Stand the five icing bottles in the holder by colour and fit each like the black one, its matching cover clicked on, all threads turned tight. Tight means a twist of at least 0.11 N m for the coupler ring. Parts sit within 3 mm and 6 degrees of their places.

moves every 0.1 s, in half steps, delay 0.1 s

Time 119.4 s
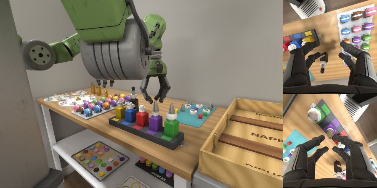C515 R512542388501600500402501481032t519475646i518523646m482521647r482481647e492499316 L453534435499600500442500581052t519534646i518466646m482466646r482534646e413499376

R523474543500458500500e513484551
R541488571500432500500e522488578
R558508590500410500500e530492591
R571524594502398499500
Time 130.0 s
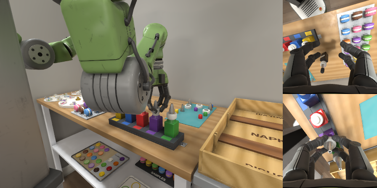C515 R513551383500600500592499539007t520489645i518513645m482512646r482487645e491515314 L453534435500600500442500581052t519534646i518466646m482466646r482534646e413498375

Ri502472484m502471484r502530484
Ri502472485m502471484r502530484
Rt498514493i502478489m502478489r502523489
R497500499500498500500t499505498i501492497m501492497r501508497
R497498499t500499500i500501500m500501500r500499500
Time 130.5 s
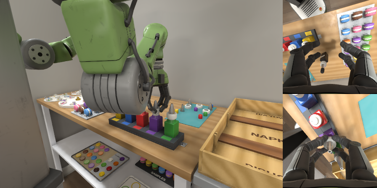C515 R513551383500600500592500538008t520489645i518513645m482512646r482487645e491515314 L453534435499600500442500581052t519534646i518466646m482466646r482534646e413498375

R497498499500496500500t500499500i500501500m500501500
R499500498500492500500t500498500i500501500m500501500r500498500
R499500498500480500500t500498500i500501500m500502500r500498500
R497498499500466500500t499494500i500506500m500507500r500494500
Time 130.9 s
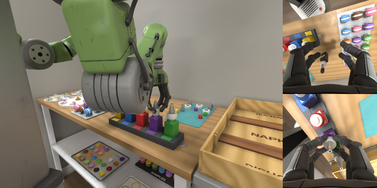C515 R513551383500600500591500542012t520487645i518515645m482514646r482484646e491515314 L453534435499600500442500581052t519534646i518466646m482466646r482534646e413498375

R497494497500442500500t499491501i500508501m500509501r500493501
R497490497500418500500t498490501i500509501m500510500r500492501
R499488498500398500500t499495501i500504501m500505500r500496501
R499492498500388500500i500501500m500501500r500499500
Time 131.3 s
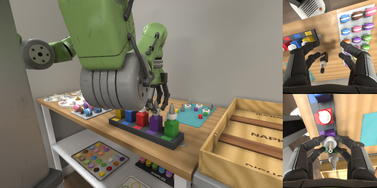C515 R512550383500600500562500578029t519477646i518523646m482523646r482477647e491511313 L453534435499600500442500581052t519534646i518466646m482466646r482534646e413498375

R499496498500384500500t500501500i500499500
R499498498500382500500t500501500
R499498498500382500500m500499500
R499498498500384500500
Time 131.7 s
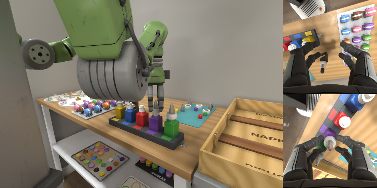C515 R513549383500600499484501599029t518477646i518523646m482523646r482477647e490507312 L453534435499600500442500581052t519534646i518466646m482466646r482534646e413498375

R499498498502384499500
R499500498502382499500
R499500498500382500500
R499500498500382500500
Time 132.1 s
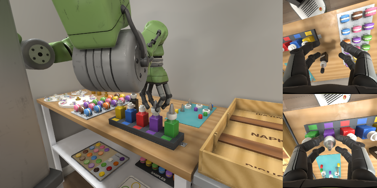C515 R513549383500600500416500555029t518478646i518523646m482523646r482477647e490503311 L453534435499600500442500581052t519534646i518466646m482466646r482534646e413498375

R499498498500382500500e499492498
R499498498502384499500
R499500498502384499500e499502498
R499500498499382498500e500504500
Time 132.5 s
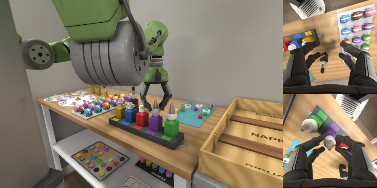C515 R513549383500600500403500475029t518478646i518523646m482523646r482477647e490502311 L453534435499600500442500581052t519534646i518466646m482466646r482534646e413498375

R499498498499382498500e501502502
R499498498500382500500e500498500
R499500498500382500500e500502500
R499500498502384499500
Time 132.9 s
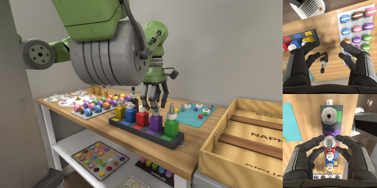C515 R513549383500600500454500411029t518478646i518523646m482523646r482477647e490502311 L453534435499600500442500581052t519534646i518466646m482466646r482534646e413498375

R499498498502382499500e499498498
R499498498500382500500e501502502
R497498499500382500500e502508504 Le500498500
R499500498500382500500
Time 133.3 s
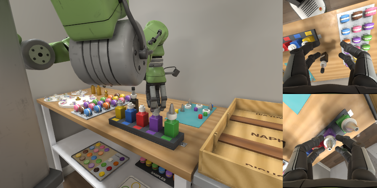C515 R513549383500600500535500406029t518478646i518523646m482523646r482477647e490502311 L453534435500600500442500581052t519534646i518466646m482466646r482534646e413498375

R499502498500384500500
R499504498500384500500
R499508498502382499500
R499510498502390499500
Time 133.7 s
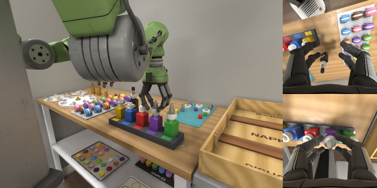C515 R513550383500600500593500463029t518478646i518523646m482523646r482477647e490499310 L453534435499600500442500581052t519534646i518466646m482466646r482534646e413498375

R499508498500428500500
hold
hold
R499498498
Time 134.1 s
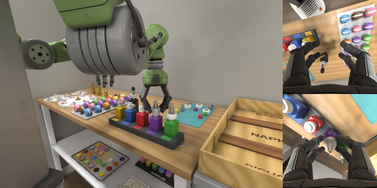C515 R513551383500600500600500505029t518478646i518523646m482523646r482477647e489498310 L453534435499600500442500581052t519534646i518466646m482466646r482534646e413498375

Rt500502500i500498500m500498500r500503500
Rt500504500i500496500m500495500r500505500
R498498496502502499500t500504500i500496500
R499498498502508499500t500504500i500496500m500495500r500505500
R499498498500516500500t500504500i500496500m500495500r500505500
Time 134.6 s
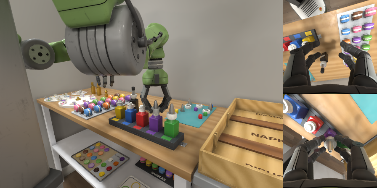C515 R513551383500600500600500502021t518482646i518519646m482518646r482482647e489498310 L453534435499600500442500581052t519534646i518466646m482466646r482534646e413498375

R499500498500532500500t500504500i500495500m500495500r500505500
R499500498500552500500t500502500i500495500m500501500r500505500
R499500498500582500500t500504499i500495498m500494498r500505498
R499500498500606500500t500510496i500485494m500484494r500514494
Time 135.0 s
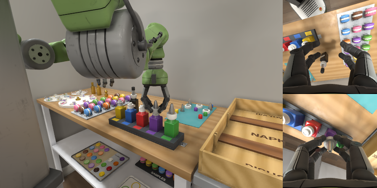C515 R513551383500600500594500466016t518484647i518516647m482517647r482485647e489500310 L453534435499600500442500581052t519534646i518466646m482466646r482534646e413498375

R499500498500620500500t500516493i500478489m500475489r500522489
R499500498500622500500t500518491i500474487m500474487r500526487
R499498498500622500500t500519491i500473486m500473486r500528485
R497498499500622500500t499519490i500472485m500473485r500529484
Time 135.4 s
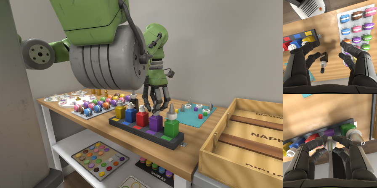C515 R513552383500600500536500407010t519488645i518513645m482512645r482487646e490505311 L453534435499600500442500581052t519534646i518466646m482466646r482534646e413498375

R497498499500622500500t499518491
R499498498500622500500
R499498498500622500500
R499500498500624500500
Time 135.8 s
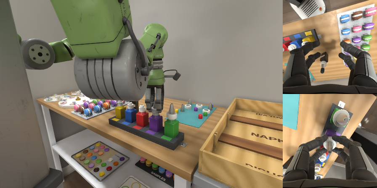C515 R513551383500600500452500412009t520488645i518513645m482512645r482488645e490509312 L453534435499600500442500581052t519534646i518466646m482466646r482534646e413498375

R499500498498622501500
R499500498498622501500e502502506
R499498498500622500500e500494500 Le501504502
R498500496500622500500
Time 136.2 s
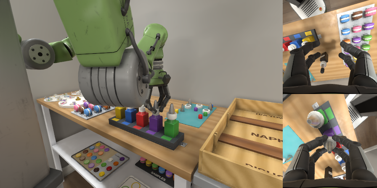C515 R513552383500600500402500480009t520488645i518513645m482512645r482488645e490511313 L453534435499600500442500581052t519534646i518466646m482466646r482534646e413498375

R499500498500622500500e500502500
R499498498500624500500e500496500
R499498498500624500500e500496500
R498500496500622500500e500500500
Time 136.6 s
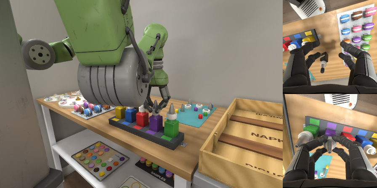C515 R513552383500600500422500562009t520488645i518513645m482512645r482488645e490511313 L453534435499600500442500581052t519534646i518466646m482466646r482534646e413498375

R498500496501622502500e500500500
R498498496501622502500
R499498498500624500500e501504502
R497498499498624501500e501500502
